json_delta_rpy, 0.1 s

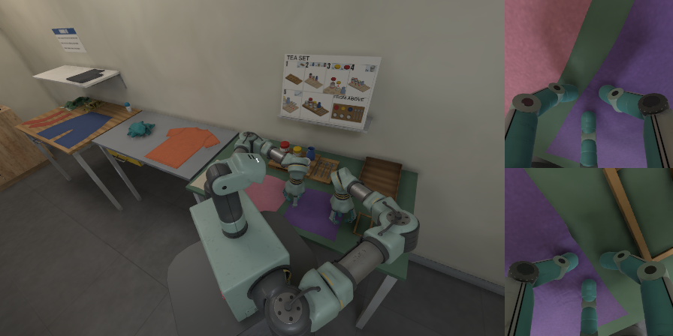R 495 50 17, 5 -9 -100, -49 -87 5, 30, tips 0 -22 147, 20 11 147, -20 12 147. L 380 248 17, -5 8 -100, 100 1 -5, 29, tips 0 22 147, 19 -11 147, -20 -12 146. Base. Camera -35 -350 892, 27 70 -66, 88 -46 -13

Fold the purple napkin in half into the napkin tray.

{"right": {"position": {"x": 0.5, "y": 0.3, "z": 2.3}, "grip": 0.25, "thumb": {"thumb_x": 0.0, "thumb_y": -1.1, "thumb_z": -0.4}, "index": {"index_x": 0.3, "index_y": 1.1, "index_z": 0.4}, "middle": {"middle_x": -1.3, "middle_y": 0.2, "middle_z": 0.0}}, "left": {"position": {"x": 0.3, "y": 0.5, "z": 1.8}, "rotation": {"roll": 0.2, "pitch": 0.1, "yaw": 0.3}, "grip": 0.22, "thumb": {"thumb_x": 0.0, "thumb_y": 1.4, "thumb_z": 0.1}, "index": {"index_x": 1.0, "index_y": -0.4, "index_z": 0.0}, "middle": {"middle_x": -1.0, "middle_y": 0.1, "middle_z": 0.0}}}
